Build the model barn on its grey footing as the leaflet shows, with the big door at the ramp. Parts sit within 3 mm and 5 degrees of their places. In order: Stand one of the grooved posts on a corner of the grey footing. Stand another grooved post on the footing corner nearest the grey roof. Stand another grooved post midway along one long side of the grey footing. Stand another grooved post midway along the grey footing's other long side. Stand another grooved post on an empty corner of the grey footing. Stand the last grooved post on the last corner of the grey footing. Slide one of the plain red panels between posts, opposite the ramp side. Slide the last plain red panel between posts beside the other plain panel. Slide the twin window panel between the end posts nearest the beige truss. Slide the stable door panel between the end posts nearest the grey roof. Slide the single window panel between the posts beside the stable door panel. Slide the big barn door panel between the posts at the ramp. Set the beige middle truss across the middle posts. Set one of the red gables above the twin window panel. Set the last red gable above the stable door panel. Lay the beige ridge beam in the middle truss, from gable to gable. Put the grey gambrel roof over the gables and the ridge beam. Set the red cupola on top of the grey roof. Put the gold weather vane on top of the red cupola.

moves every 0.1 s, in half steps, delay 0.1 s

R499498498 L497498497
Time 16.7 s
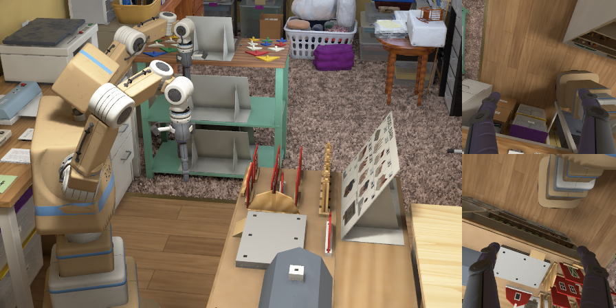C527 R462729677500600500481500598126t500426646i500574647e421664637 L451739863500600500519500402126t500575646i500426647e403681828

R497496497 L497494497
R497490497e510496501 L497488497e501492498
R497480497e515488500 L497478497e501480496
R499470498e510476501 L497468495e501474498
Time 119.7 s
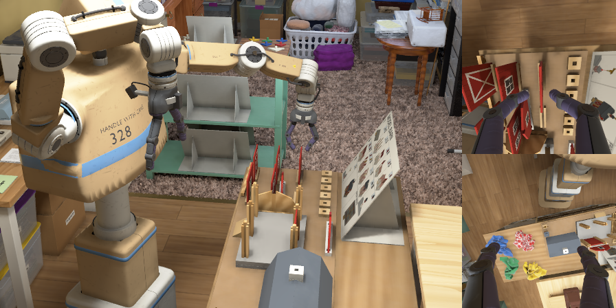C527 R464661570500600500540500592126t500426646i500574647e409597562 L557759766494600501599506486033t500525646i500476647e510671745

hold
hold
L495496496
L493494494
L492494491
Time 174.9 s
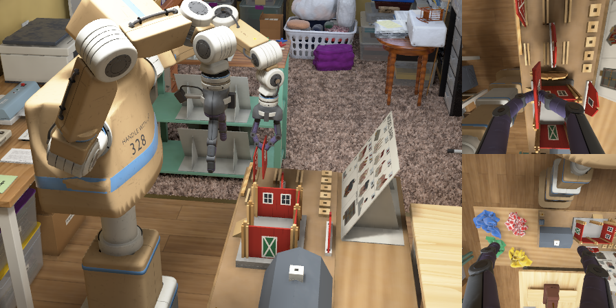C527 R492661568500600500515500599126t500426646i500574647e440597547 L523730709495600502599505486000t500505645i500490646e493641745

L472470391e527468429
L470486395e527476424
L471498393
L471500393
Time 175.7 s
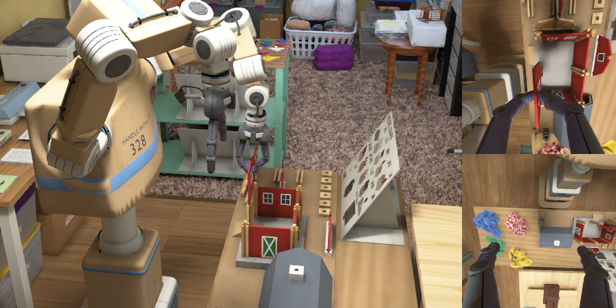C527 R492661568500600500515500599126t500426646i500574647e440597547 L511727662494600501599506486000t500505645i500490646e502636710

L486508450
L492510477
L495508494
L498506501
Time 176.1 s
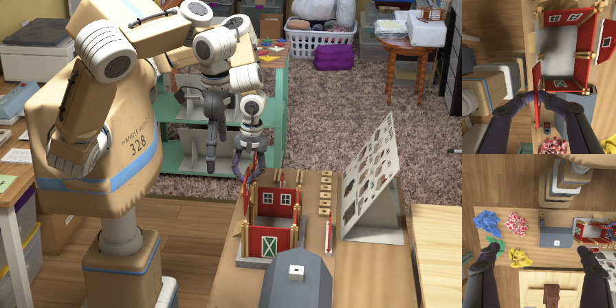C527 R492661568500600500515500599126t500426646i500574647e440597547 L509729655494600501599506486000t500505645i500490646e503638704

hold
L497500503
hold
L498498501
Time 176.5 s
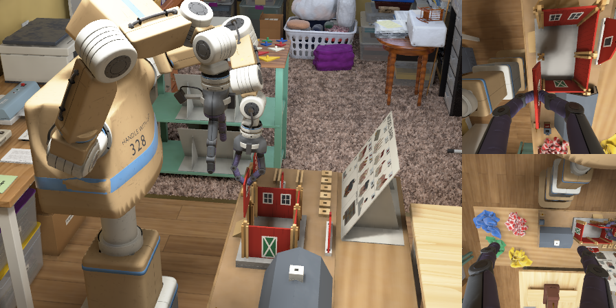C527 R492661568500600500515500599126t500426646i500574647e440597547 L509730655494600501599506486000t500505645i500490646e503639704

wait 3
Lt500481489i500532480
L499498504
L500498506
hold
hold
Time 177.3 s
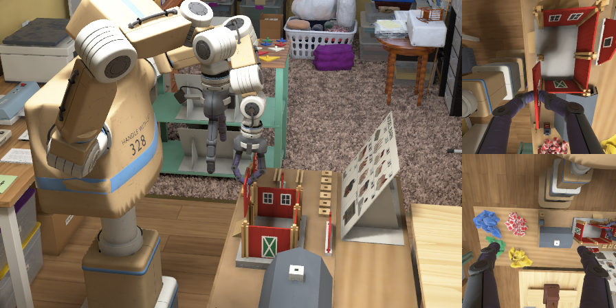C527 R492661568500600500515500599126t500426646i500574647e440597547 L510730656494600501599506486000t500505645i500490646e503639704

hold
L499502502e499498496
L501506502502500501500
L501504502
L498502501
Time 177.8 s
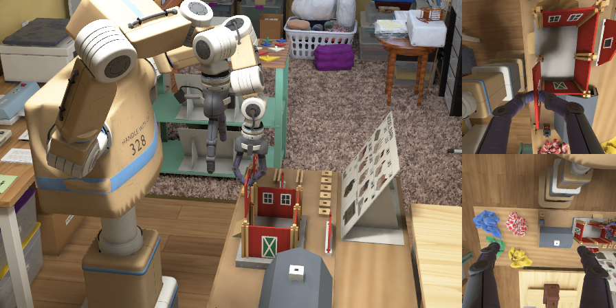C527 R492661568500600500515500599126t500426646i500574647e440597547 L510731656493600502599507486000t500505645i500490646e503639703

L498508501
L498514501
L498516501
L498516501
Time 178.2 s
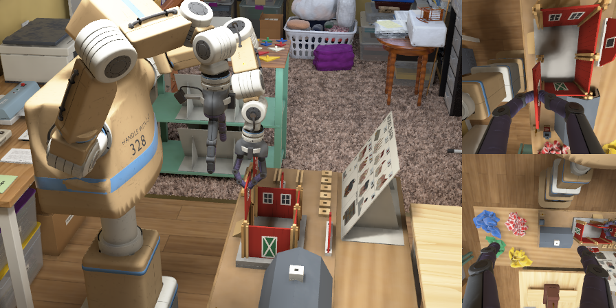C527 R492661568500600500515500599126t500426646i500574647e440597547 L510734656493600502599507486000t500505645i500490646e503640703

L498516501
L498514501
L498508501
hold
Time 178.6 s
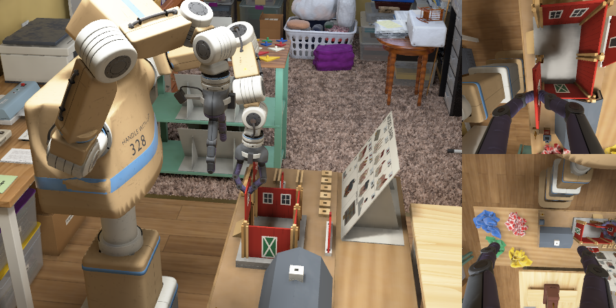C527 R492661568500600500515500599126t500426646i500574647e440597547 L510737656493600502599507486000t500505645i500490646e504643702

hold
hold
L498516501
L498536501
L498544501
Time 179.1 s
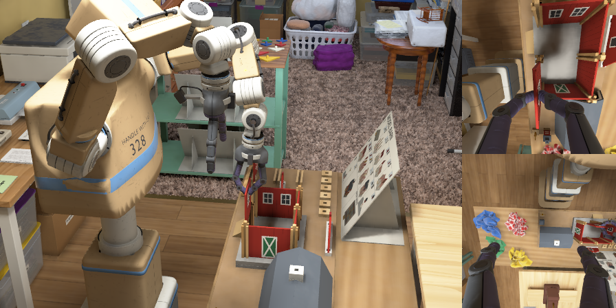C527 R492661568500600500515500599126t500426646i500574647e440597547 L510739656493600502599507486000t500505645i500490646e504644702

L498548501
L498550501498500499500
L498548501
L497548503
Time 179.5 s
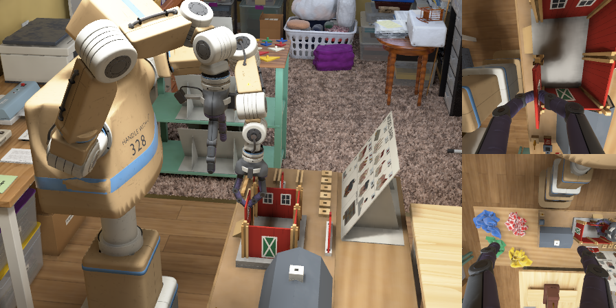C527 R492661568500600500515500599126t500426646i500574647e440597547 L510750656493600501599507486000t500505645i500490646e506652701

L498544501
L498534501
L498524501
L498518501
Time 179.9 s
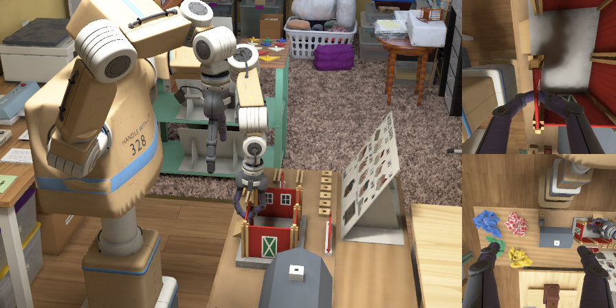C527 R492661568500600500515500599126t500426646i500574647e440597547 L510760656493600501599507486000t500505645i500490646e506659699

L498514501
L498508501
hold
hold
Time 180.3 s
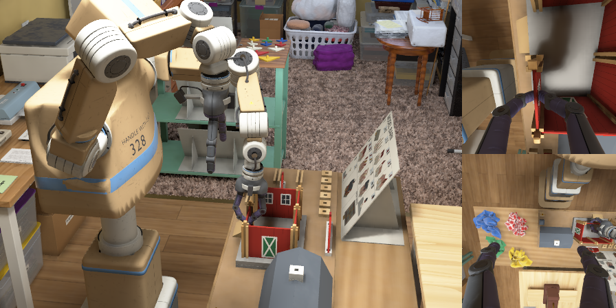C527 R492661568500600500515500599126t500426646i500574647e440597547 L510763656493600501599507486000t500505645i500490645e506661699

hold
Lt500490495i500518492
Lt500501500i500501500
Lt500502500i500498500
Lt500504500i500496500
Lt500513500i500490500
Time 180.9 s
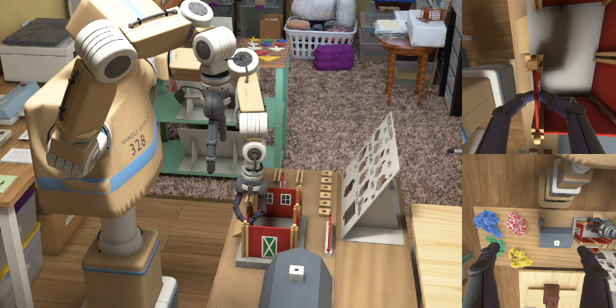C527 R492661568500600500515500599126t500426646i500574647e440597547 L510763656493600501599507486003t500507645i500488646e506662699

Lt500519500i500484500
Lt500514501i500490501
Li500496501
hold
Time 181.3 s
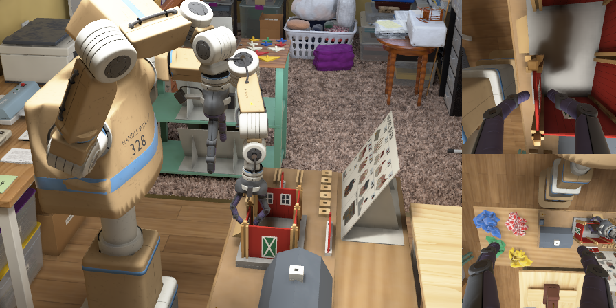C527 R492661568500600500515500599126t500426646i500574647e440597547 L510764656493600501599507486032t500524646i500475646e506662699

hold
hold
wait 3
L498484506
L499462516e503468518
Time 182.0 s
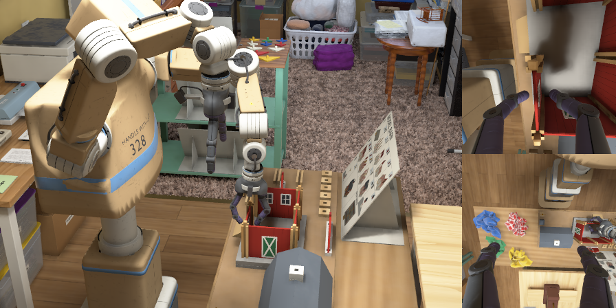C527 R492661568500600500515500599126t500426646i500574647e440597547 L510762657493600501599507486033t500526646i500476647e506661699

L501440532e501452534
L501426546e498444549
L502428565
L503446582
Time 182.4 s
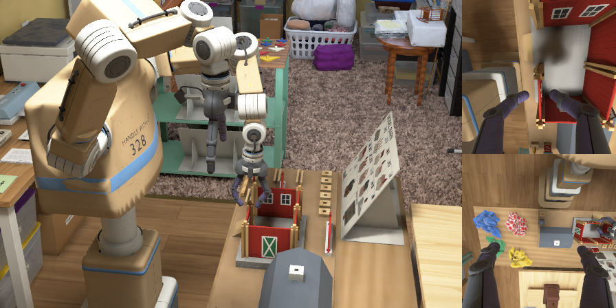C527 R492661568500600500515500599126t500426646i500574647e440597547 L511750664494600501599506486033t500526646i500476647e506652706

L503474595
L504504599
L505518604
L504516606
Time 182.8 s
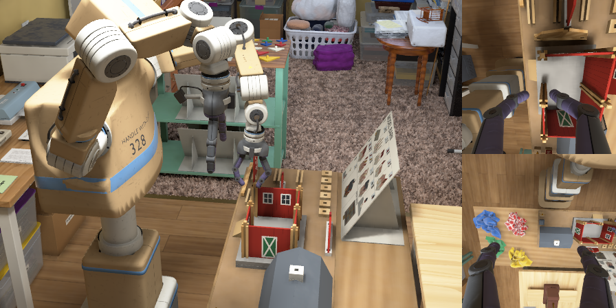C527 R492661568500600500515500599126t500426646i500574647e440597547 L512747684493600500599507486033t500526646i500476647e503647725

L502510605
L503508603501500498500
L505508604e459524575
L505510602e456530570
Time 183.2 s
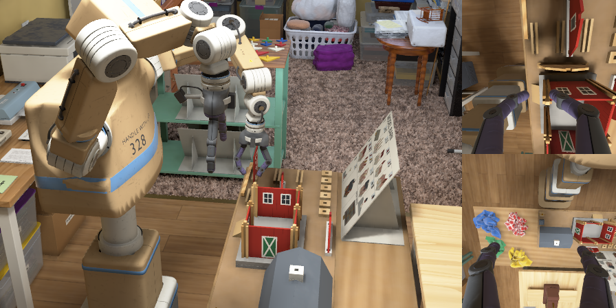C527 R492661568500600500515500599126t500426646i500574647e440597547 L513750707494600500599506486033t500526646i500476647e496649744

L504512606e455522560
L505512604e455520553
L506512600e460522544
L503514603
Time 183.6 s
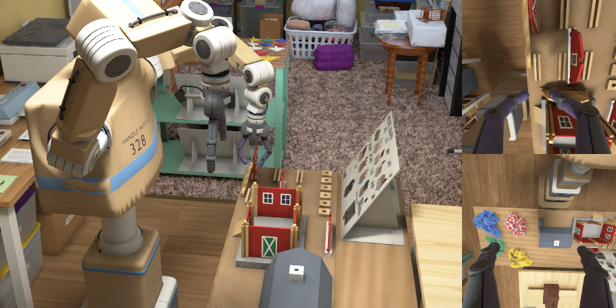C527 R492661568500600500515500599126t500426646i500574647e440597547 L515753730493600500599506486033t500526646i500476647e485655758

L503512603502500499500
L503512601
L503512601e478518518
L503512601
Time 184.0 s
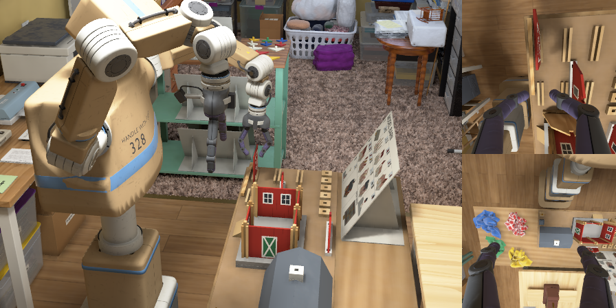C527 R492661568500600500515500599126t500426646i500574647e441597546 L516756753493600500599506486033t500526646i500476647e477658766

L504510587501500496500
L503506568
L501502540
L500498515
